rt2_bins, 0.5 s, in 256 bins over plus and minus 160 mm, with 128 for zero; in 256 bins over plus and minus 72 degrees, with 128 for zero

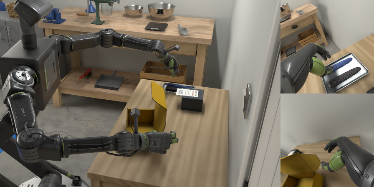R 613 -301 161, 18 89 -42, 98 -20 -1, 40, tips 15 19 124, 24 74 125, 6 74 125, -9 40 66, -22 39 59. L 692 417 98, 33 -10 -94, -30 -96 0, 28, tips 15 -25 125, 24 -68 126, 6 -68 125, -10 -40 66, -21 -39 59. Base. Camera 552 -1324 871, -3 88 -47, 100 5 3

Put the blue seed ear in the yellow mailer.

0 128 128 128 128 128 128 149 128 128 128 128 128 128 128 128 128 128 128 128 128 128 128 145 118 75 128 128 131 180 128 128 128 128 128 128 128 128 128 128 128 128 128 128 128 128 128 128
